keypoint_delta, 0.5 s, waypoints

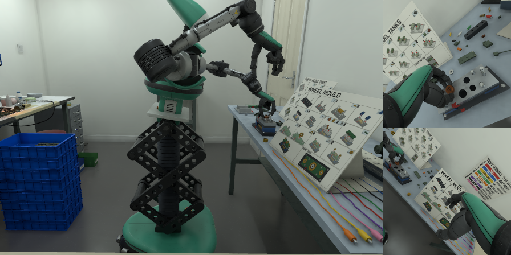R 256 38 903, 1 100 0, 96 -1 28, 68, tips 15 5 124, 23 88 125, 6 88 125, -10 40 66, -21 39 59. L 408 285 1332, 1 100 -2, -100 1 -1, 20, tips 15 -28 124, 24 -62 126, 6 -63 125, -10 -43 56, -22 -42 51. Base. Camera 1164, 0 26 97, 100 -2 0

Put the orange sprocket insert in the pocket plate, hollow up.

R500500500505500501496500499t500500500i500500500l500500500 L500501500494499500506499500t500503500i500498500m500498500r500500500l500500500 B500500500
